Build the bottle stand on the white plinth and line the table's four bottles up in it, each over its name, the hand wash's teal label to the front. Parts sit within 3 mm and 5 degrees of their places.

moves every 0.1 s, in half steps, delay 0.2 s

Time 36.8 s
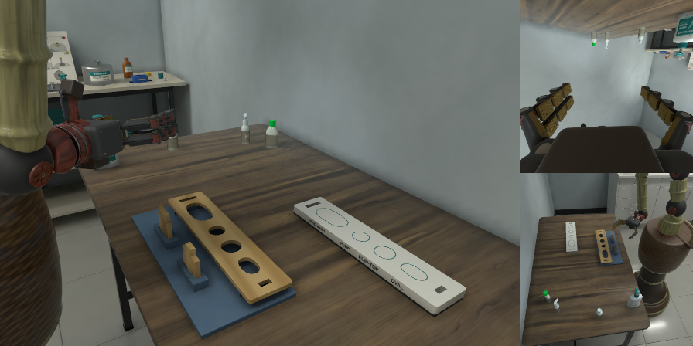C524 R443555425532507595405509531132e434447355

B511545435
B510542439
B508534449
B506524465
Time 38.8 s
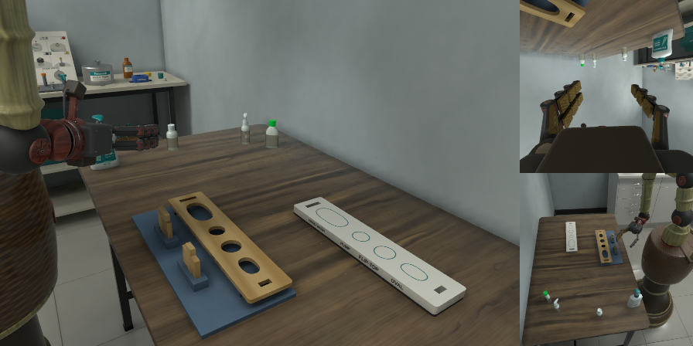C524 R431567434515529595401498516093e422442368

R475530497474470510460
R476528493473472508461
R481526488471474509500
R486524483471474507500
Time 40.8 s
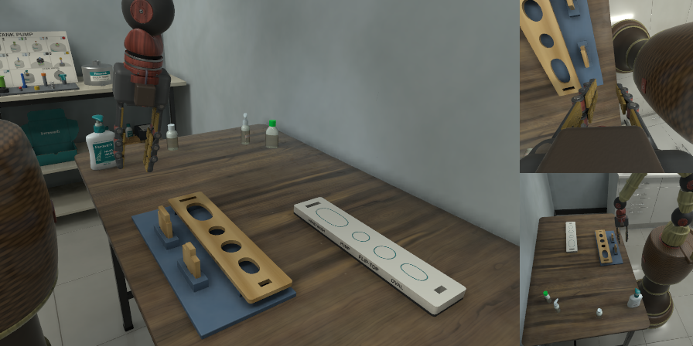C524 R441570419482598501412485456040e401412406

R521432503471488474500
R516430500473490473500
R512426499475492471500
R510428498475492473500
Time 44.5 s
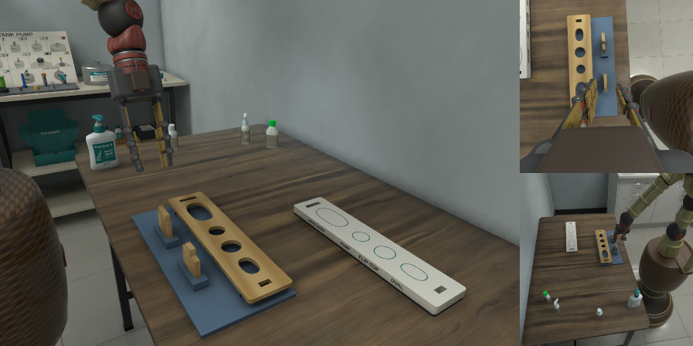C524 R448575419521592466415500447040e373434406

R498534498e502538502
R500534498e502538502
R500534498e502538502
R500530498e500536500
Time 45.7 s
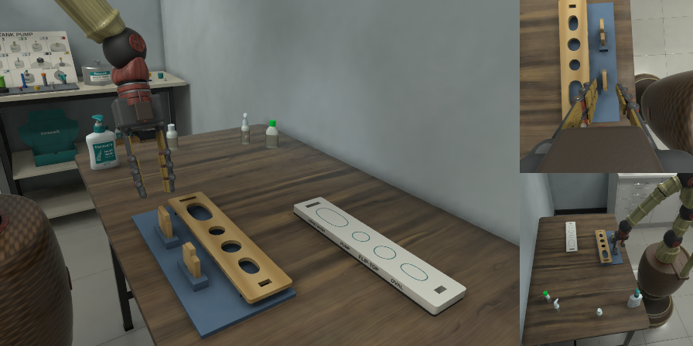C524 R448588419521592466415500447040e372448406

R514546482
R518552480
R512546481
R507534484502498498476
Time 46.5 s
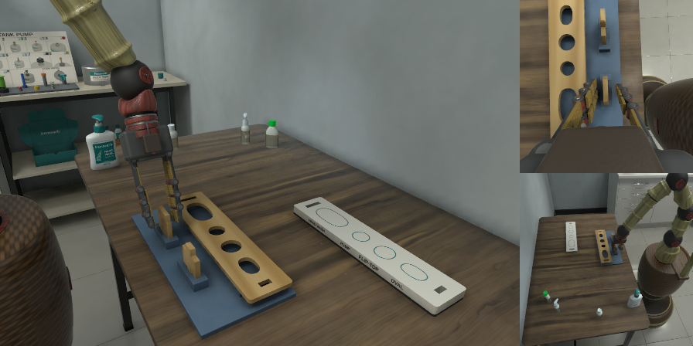C524 R452603414521592467416500446035e384453410

hold
R498498498500500500481
hold
hold
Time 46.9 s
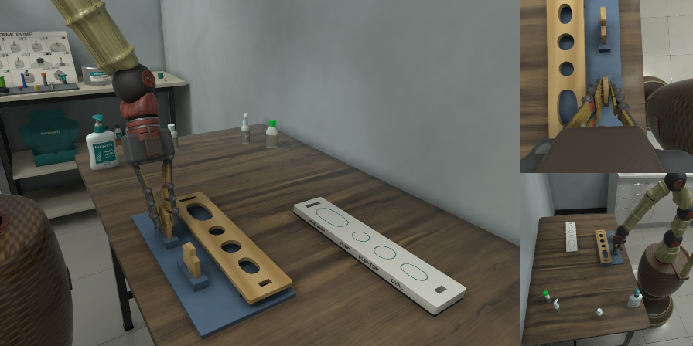C524 R452604414521592467416500446013e385453410

hold
hold
hold
hold
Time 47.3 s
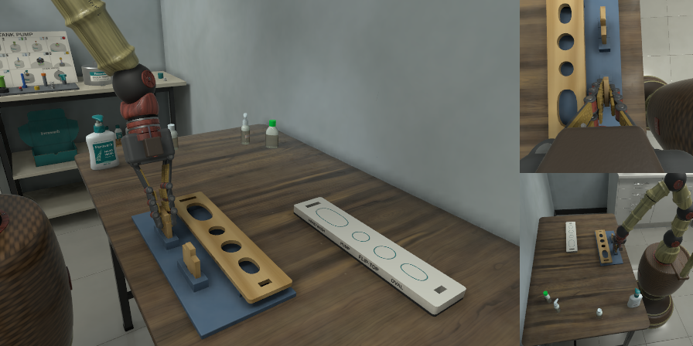C524 R452604414521592467416500446009e385454411

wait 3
R500496500
hold
hold
R500498498
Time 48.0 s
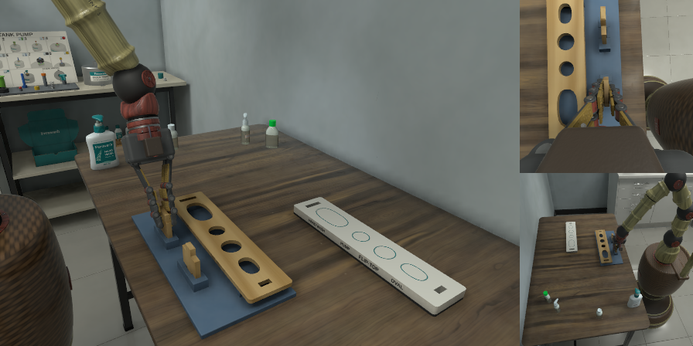C524 R453604414521592467416500446009e385454411

hold
R500496498
R500482498
R500466500500498498500
R509454502500490498500
R522450507500480500500
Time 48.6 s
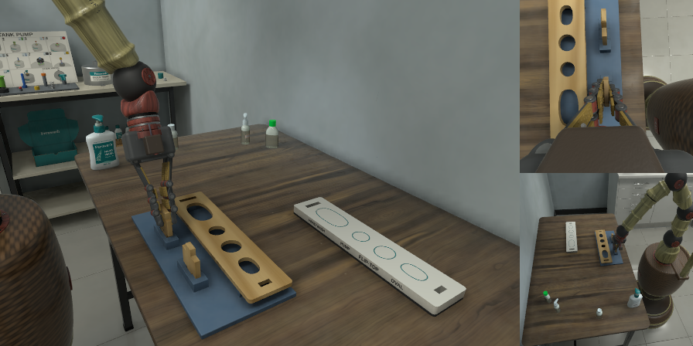C524 R453601414522592467416500446009e383452409

R542458515500472502500
R561468523500466500500
R572480529500462500500
R572486529500462500500
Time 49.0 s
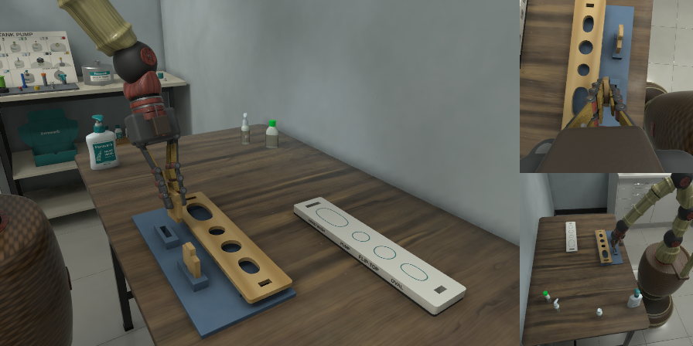C524 R461592417527592471428500431009e380450407

R574488528500462500500
R574490528502462498500
R572494529502462498500
R572496529500462498500
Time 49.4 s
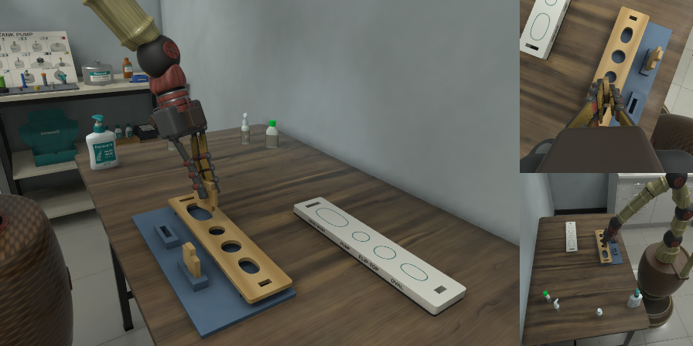C524 R477591424533592480450499414009e387451409

R572498529500462500500
R572498529502462500500
R572498529502460500500
R572498527500460498500
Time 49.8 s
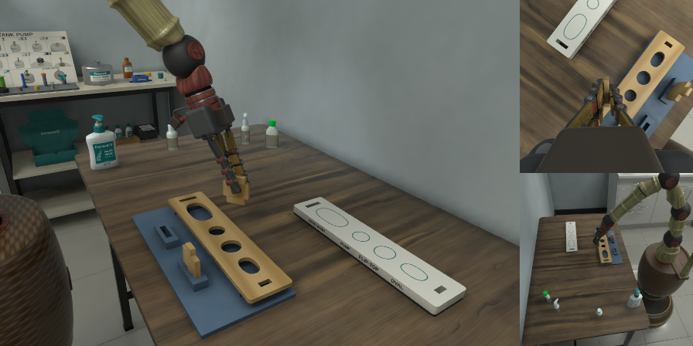C524 R493591430537592490475500403009e396454411

R572498529500462498500
R572498529500462500500
R573498531502462500500
R570500529502460498500
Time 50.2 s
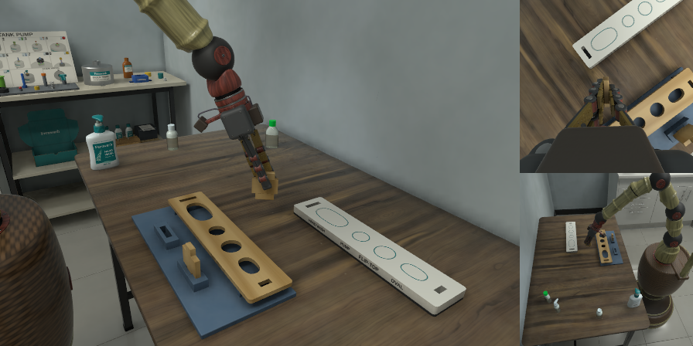C524 R510591437538592502506499400009e407457412

R570502529502460498500
R570504529500462498500
R568512530500462500500
R561520525500464500500
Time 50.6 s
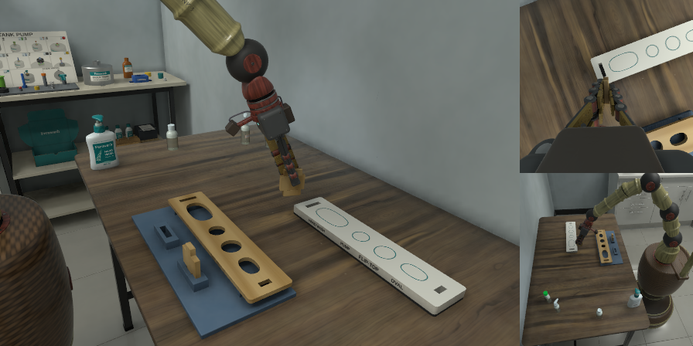C524 R524592443537592511531500405009e418464413

R543524519502470498500
R523522511502478498500
R507512505500488498500
hold
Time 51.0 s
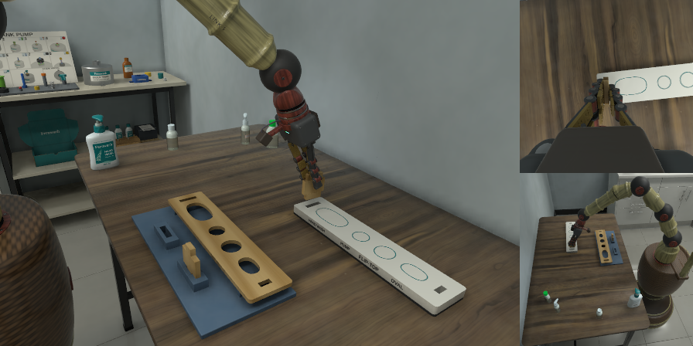C524 R535598447533592519550500414009e428471414

hold
hold
hold
hold
R496496501
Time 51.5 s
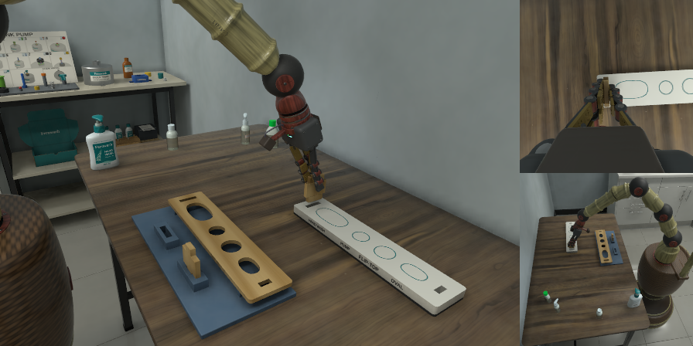C524 R535598448533592520552499415009e429472414

hold
R496496501
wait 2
R496498499502498500500
R494502499504496499500
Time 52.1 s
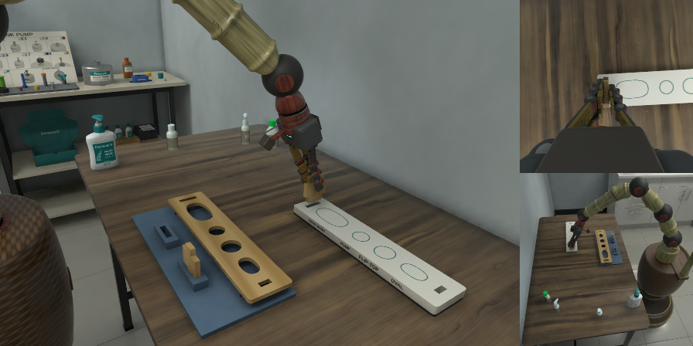C524 R535598448533592520552499415009e429472414

R493506497502496498500
R496506499
R498504500
R498502500
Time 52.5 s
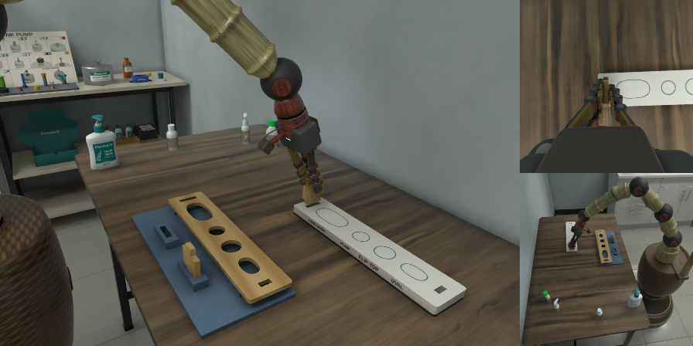C524 R534600447534592521554500416009e429472413

R498502500
R498502500
R498502500
R498504498
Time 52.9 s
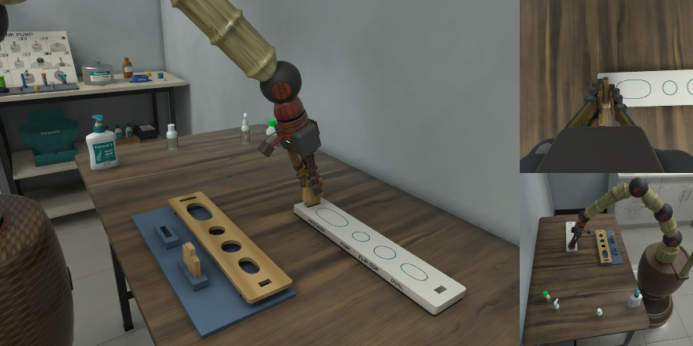C524 R534601448534592521554500416009e430473413

R496508499
R496514499
R498518500
R500498500
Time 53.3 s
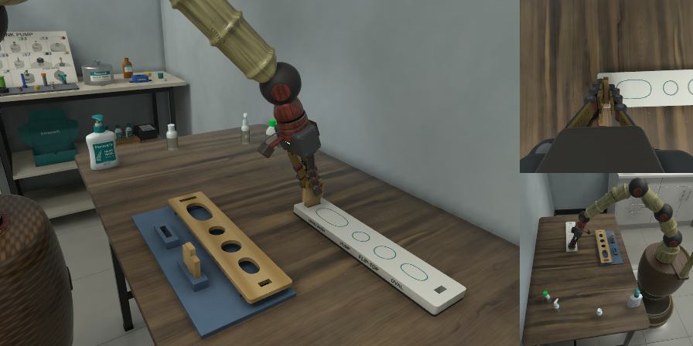C524 R534601448534592521554500416009e430473414

R498496498
hold
hold
hold
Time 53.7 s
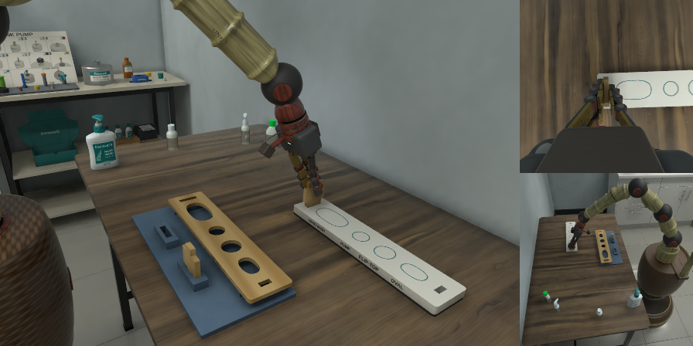C524 R534602448534592521554500416009e430473413

hold
R498496500
R496500501
R496502501
R496504501
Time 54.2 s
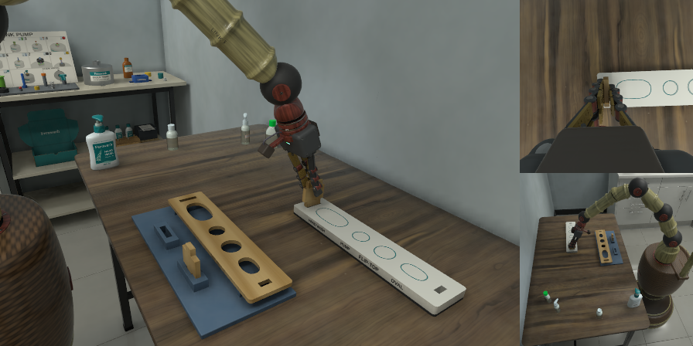C524 R534602447534592521554500416009e430473413

R498508500
R498510500
R496514501
R496516501
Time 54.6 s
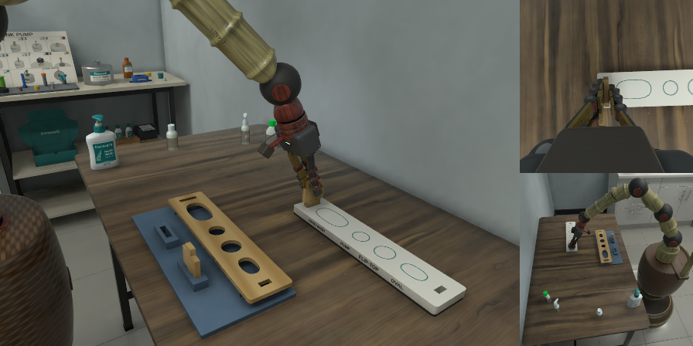C524 R534602447534592521554500416009e430473414

R496518501
R496520499
R494522499
R493524497
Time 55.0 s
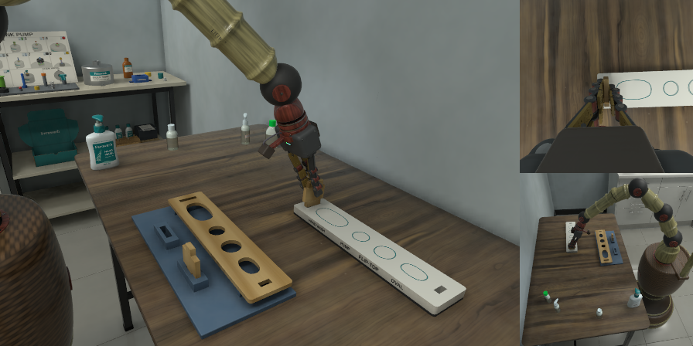C524 R534602448534592521554500416009e431474414

R491524498
hold
R489522496
hold
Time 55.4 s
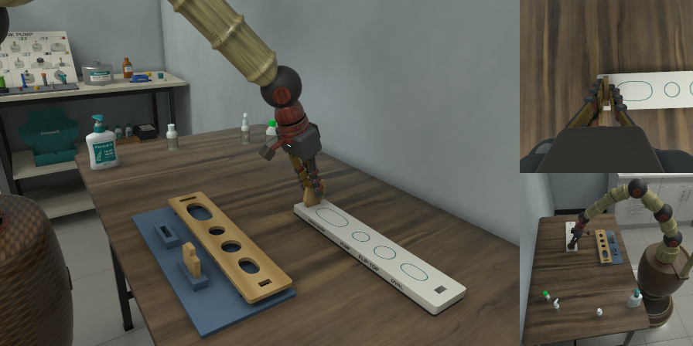C524 R535603448535591522554500416009e431474414

hold
R498496498500500500500
hold
hold
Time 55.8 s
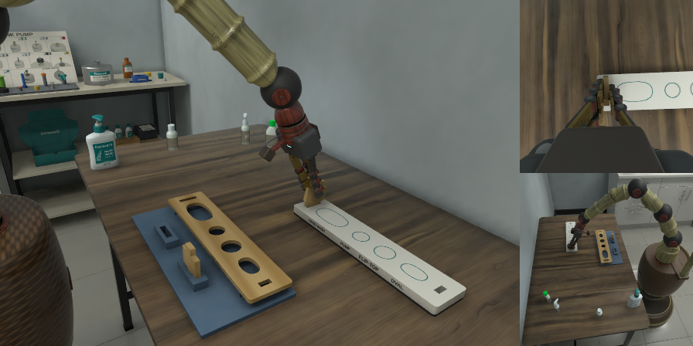C524 R535603448535591522554500416009e431474414

hold
R498496498500500500515
hold
hold
hold
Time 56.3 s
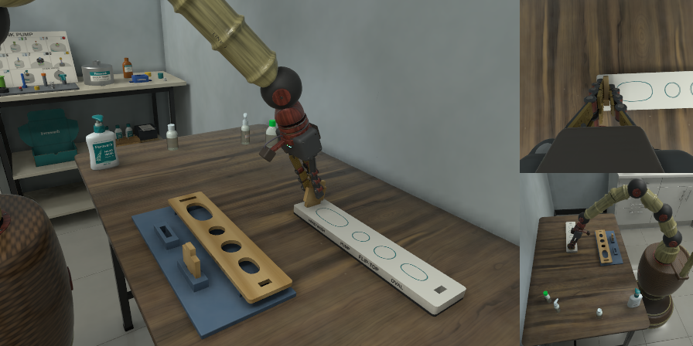C524 R535603448535591522554500416009e431474414

hold
hold
hold
R489490496
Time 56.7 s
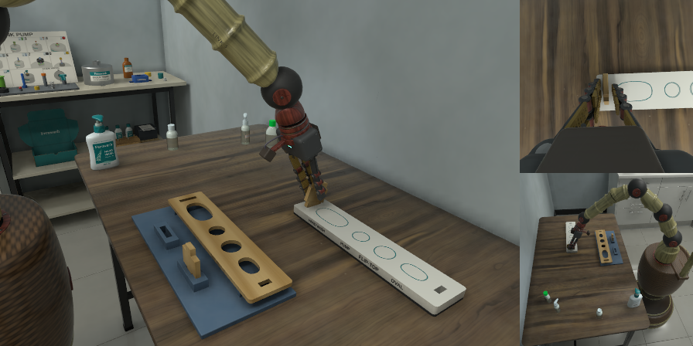C524 R535603448535591522553500416024e431474414

R475478489500500502510
R465454481500504502500
R462434476500512500500
R456436469500522500500
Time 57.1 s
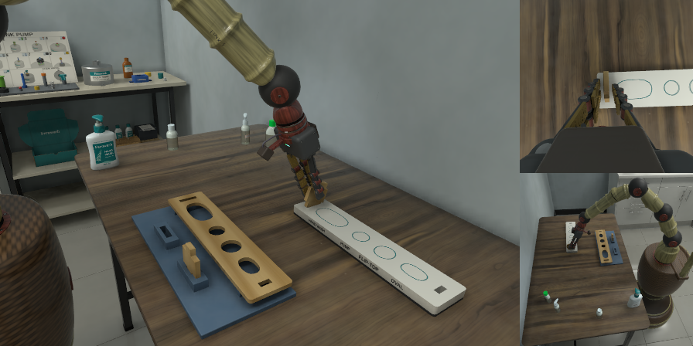C524 R532601446534591522553500415024e427470412

R448456460500532500500
R443476456500538500500
R440484454500540500500
R440488454500540500500
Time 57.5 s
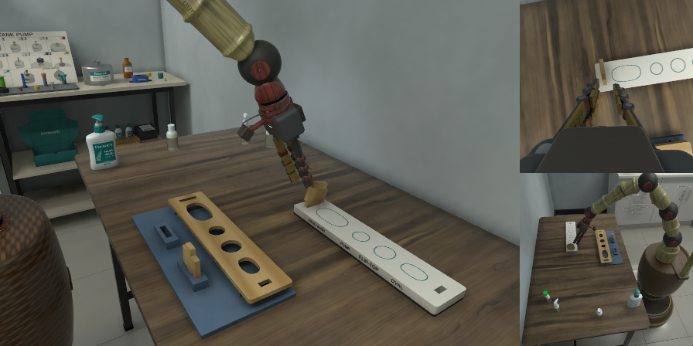C524 R523590439538591516537501407034e414461409

R440492452500540498500
R438494451498540498500
R438496451498540498500
R440496450498540500500
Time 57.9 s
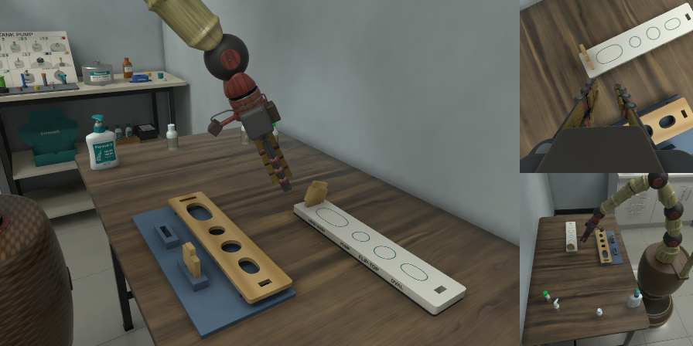C524 R510588429542591505509501400034e403455407

R440498450500540500500
R440498450500540500500
R438500451500542500500
R440498452498542498500
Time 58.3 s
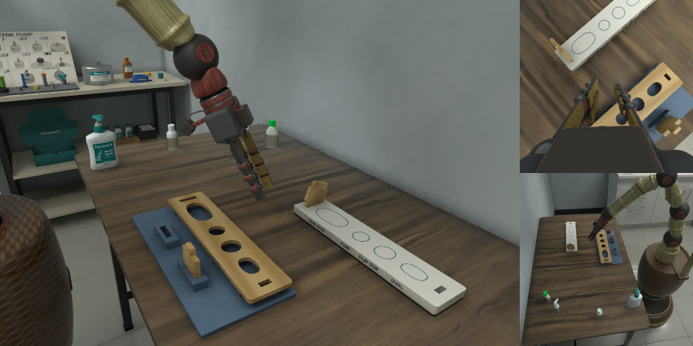C524 R497588419542590492481501402034e394453406

R440500450498540498500
R440500450498540498500
R440502450500540500500
R440504450500540500500
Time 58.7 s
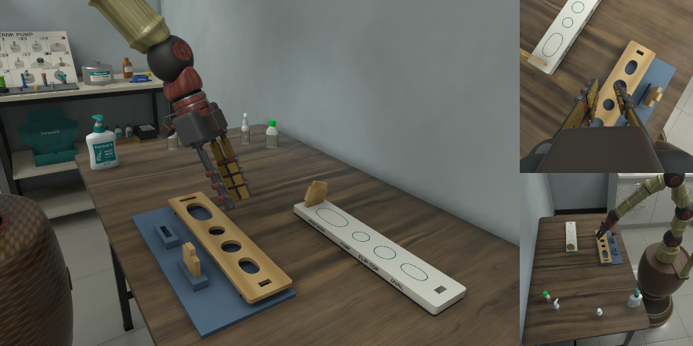C524 R485588408539590480453501412034e385452404

R441506450498540500500
R443510449498540500500
R447516448498538500500
R461518454498532500500e512506499
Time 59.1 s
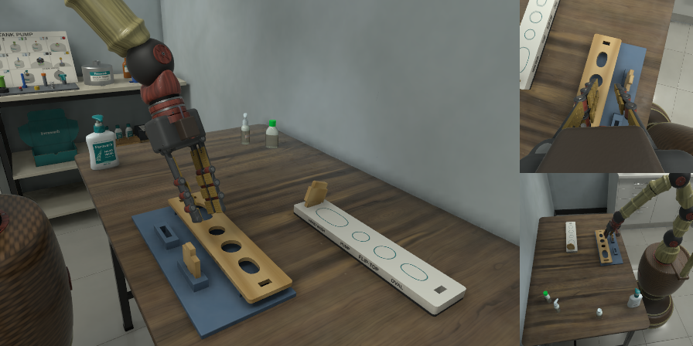C524 R473590398532589469430500429034e380452402

R478522466498526500500e525508503
R492516481500516500500e524508505
Re513506503
hold
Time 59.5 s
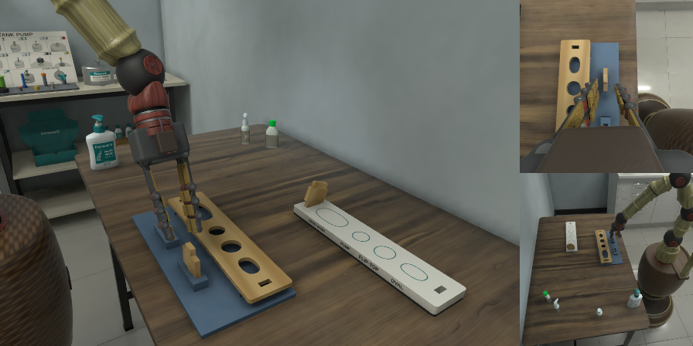C524 R466595389524589462416500446034e383453402

hold
R511506493498500498500
R522516487
R521526483
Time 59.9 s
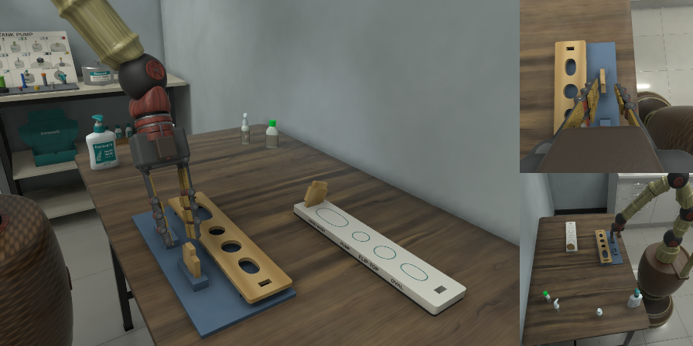C524 R466595389524589462415500447034e384454402

R514528482500498500482
R507526486500498498500
R504520489
R501510494
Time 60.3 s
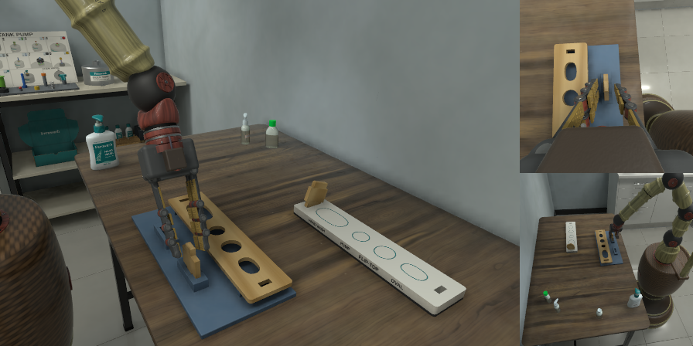C524 R470601386524589461416500446034e391457402

R500502498
hold
R498496500500500500483
R498496500
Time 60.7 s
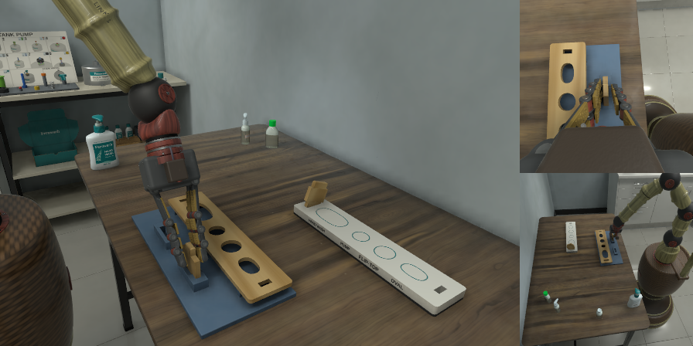C524 R471603385525588461416500446016e392458402

hold
hold
hold
hold
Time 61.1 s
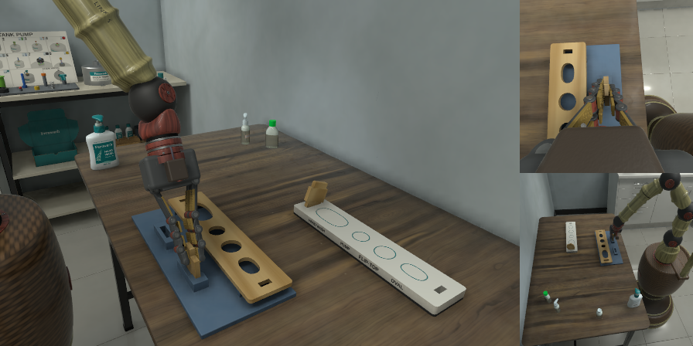C524 R471603385525589461416500446010e392458402

hold
hold
R498480500
R500462500
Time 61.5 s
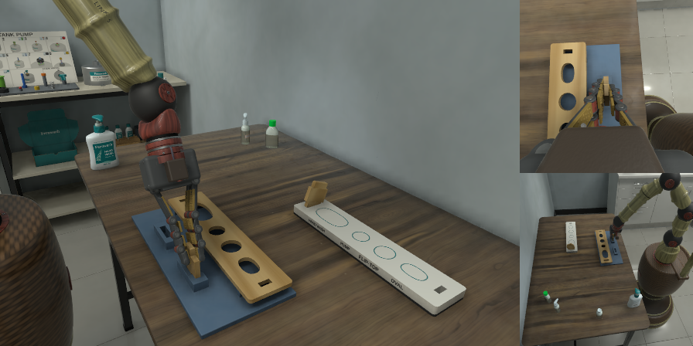C524 R471603385525589461416500446009e392458402

R510448498500490500500
R526444496500480500500
R556450493500472500500
R580462490500466500500
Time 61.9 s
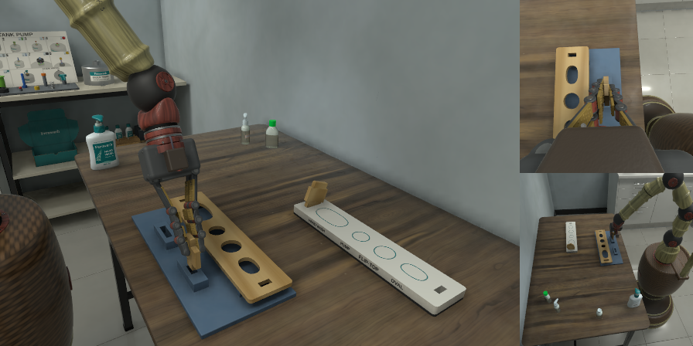C524 R473594385528589463420500440009e386454401

R594474489498462500500
R598482490500460500500
R598486490500460498500
R596490491500460498500
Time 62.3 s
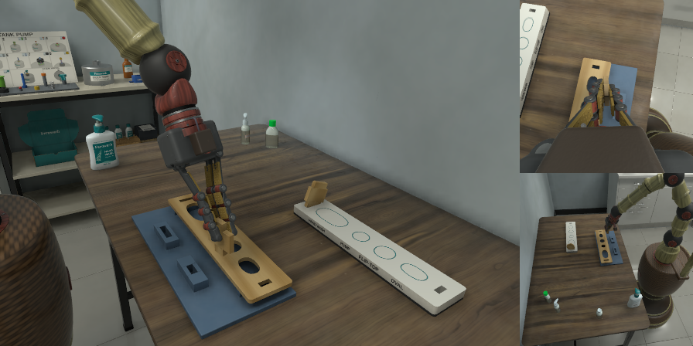C524 R492589383536589471438499421009e393454399

R596494491500462498500
R599496492500462498500
R597498492500460498500
R596496491500460498500
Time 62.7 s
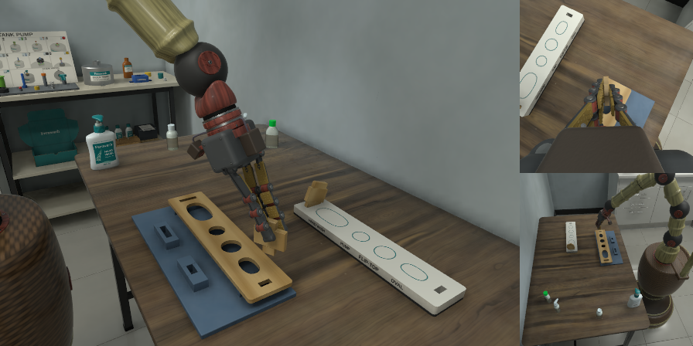C524 R511588381541589481459500409009e406457395

R596496491500460498500
R597496492500460498500
R595498493502460498500
R595498493502460498500
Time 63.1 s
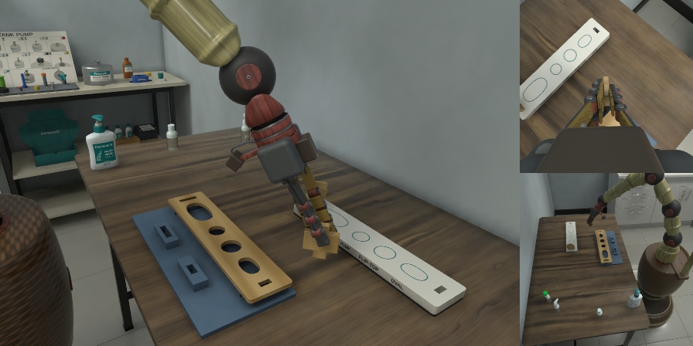C524 R532588379545589493487499401009e420463390

R595498493500462498500
R595500495500462498500
R595504495500460498500
R595506493502460498500
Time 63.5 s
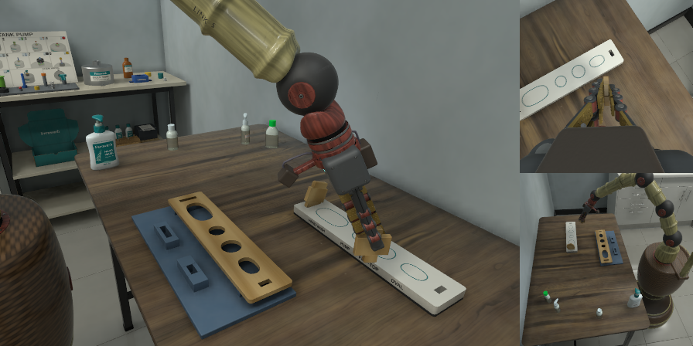C524 R556589377545589508518499402009e434475385

R590516492502462498500
R583524494500464498500
R556532495500470498500
R531532499500478498500
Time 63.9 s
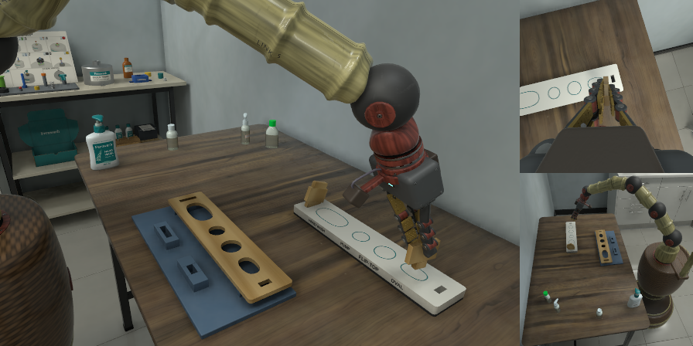C524 R573592375541589519542500409009e450494379

R511518502
R500502502500496498500
hold
hold
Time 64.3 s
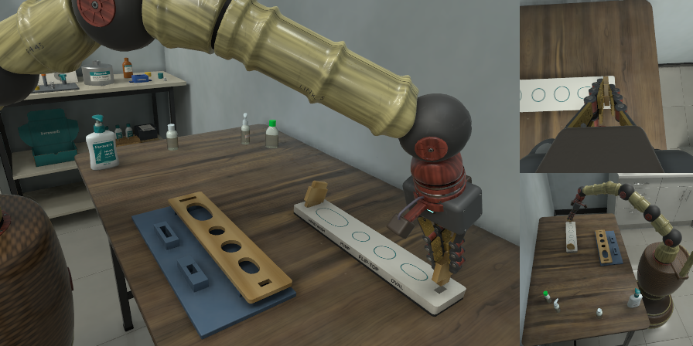C524 R580598375539589524553500415009e454503377

hold
hold
R496498501
R496502501
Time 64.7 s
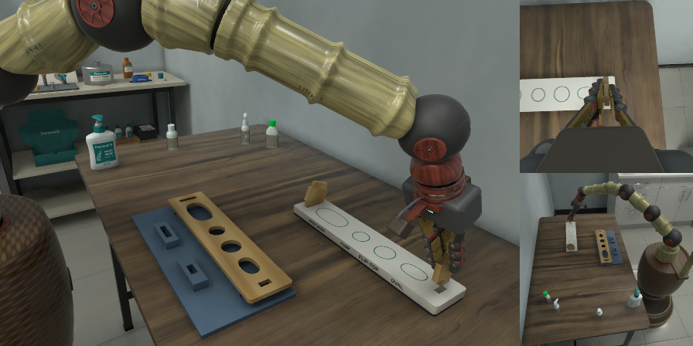C524 R580598375539589524554499416009e455503377

R496506501502500498500
R498508498
R498506498
R496506499502500500500
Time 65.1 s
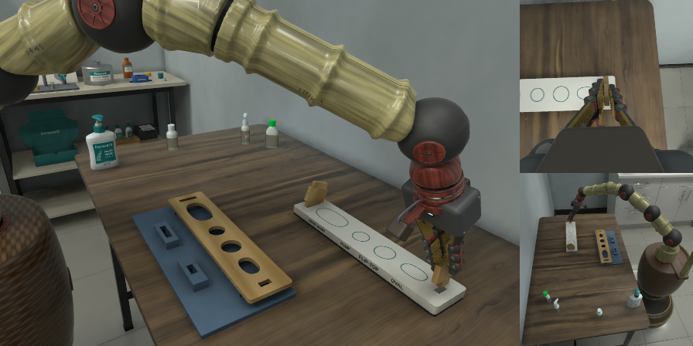C524 R580599375540588525554500416009e455503377

R496504501
R496502501
R498500500
R496502501
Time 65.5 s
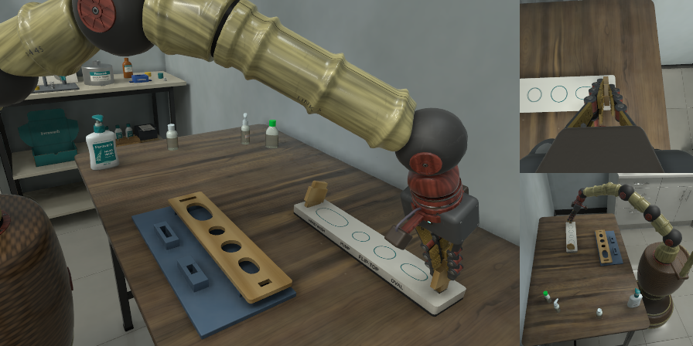C524 R580601375540588526554500416009e455504376

R496508501
R498512500
R498516500
R498498500
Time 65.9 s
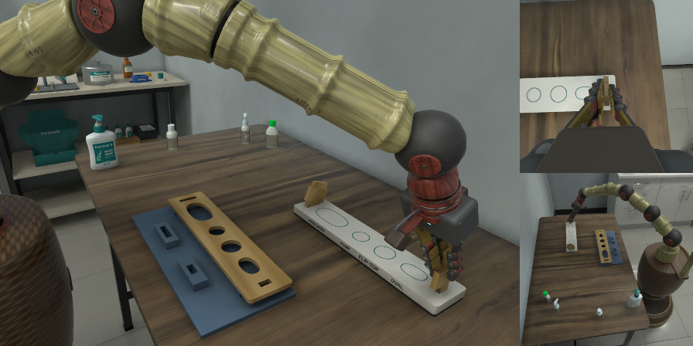C524 R580601375540588526554500416009e455505376

hold
hold
R496486501
hold
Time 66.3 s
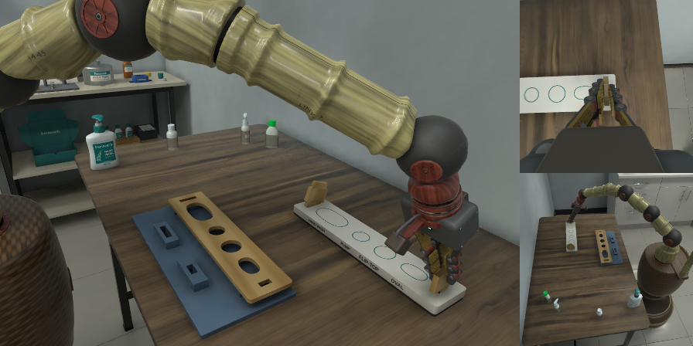C524 R580602375540588526554501416009e455505376

hold
hold
R496498501
R496500501
